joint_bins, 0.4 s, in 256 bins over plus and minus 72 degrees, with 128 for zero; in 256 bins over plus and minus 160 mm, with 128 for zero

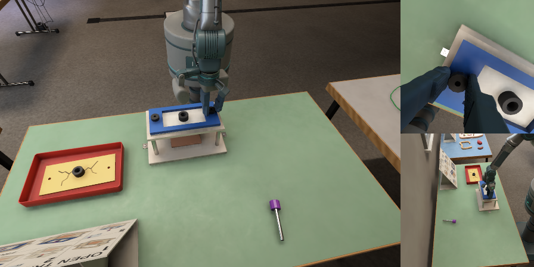R joints 1 37 115 0 27 162, 521 -5 156, 1 0 -100, 30 -95 0, 28. Torso joints 251. Base. Camera 1069 -74 695, -64 5 -77, 7 100 1

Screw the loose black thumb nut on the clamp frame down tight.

128 128 128 127 127 132 1 128 128 128 128
